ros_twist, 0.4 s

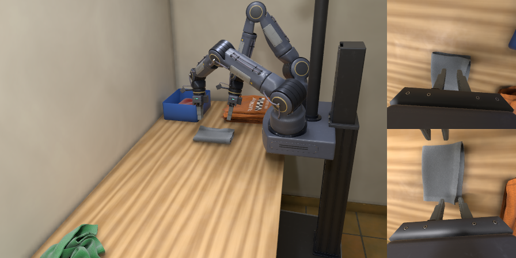R 379 -113 102, 17 20 -97, 18 -97 -17, 34. L 524 -69 107, -6 15 -99, 6 -99 -15, 26. Base. Camera -42 1522 809, 33 -85 -41, -94 -33 -5

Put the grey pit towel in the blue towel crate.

right_twist: {linear: {x: 0.011, y: 0.002, z: 0.020}, angular: {x: -0.14, y: 0.04, z: 0.64}}
right_gripper: {position: 0.038}
left_twist: {linear: {x: -0.019, y: 0.181, z: 0.096}, angular: {x: -0.30, y: -0.14, z: -0.10}}
left_gripper: {position: 0.034}
cmd_vel: {linear: {x: 0.000, y: 0.000}, angular: {z: 0.000}}
